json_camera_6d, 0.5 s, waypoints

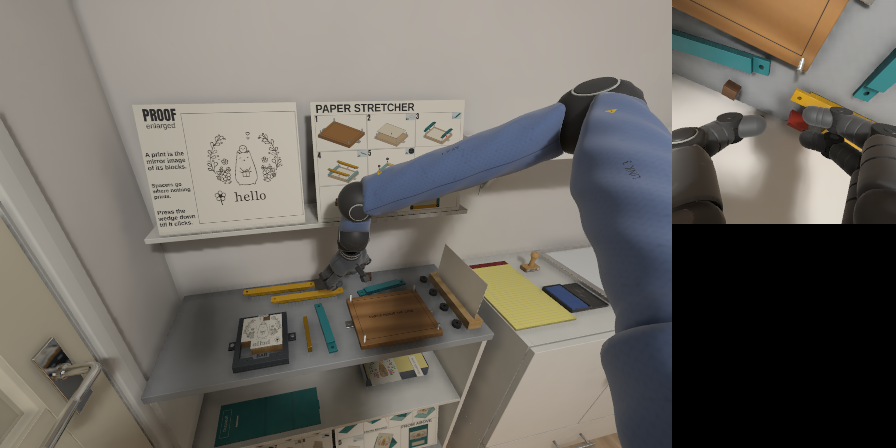R 30 170 868, -5 54 84, -86 40 -31, 37, tips 0 -31 159, 15 29 160, -15 29 160. Base. Head -16 28. Camera 640, 0 -88 -47
{"arm": {"position": [0.030, 0.170, 0.868], "rotation": [0.507, 0.737, -0.447, -0.861, 0.403, -0.311], "gripper": 0.037, "thumb": [0.000, -0.031, 0.159], "index": [0.015, 0.029, 0.160], "middle": [-0.015, 0.029, 0.160]}, "base": [0.000, 0.000, 0.000], "head": [-0.271, 0.485]}

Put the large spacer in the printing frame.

{"arm": {"position": [0.110, 0.147, 0.942], "rotation": [0.085, 0.925, -0.370, -0.994, 0.055, -0.093], "gripper": 0.037, "thumb": [0.000, -0.031, 0.159], "index": [0.015, 0.029, 0.160], "middle": [-0.015, 0.029, 0.160]}, "base": [0.000, 0.000, 0.000], "head": [-0.271, 0.485]}
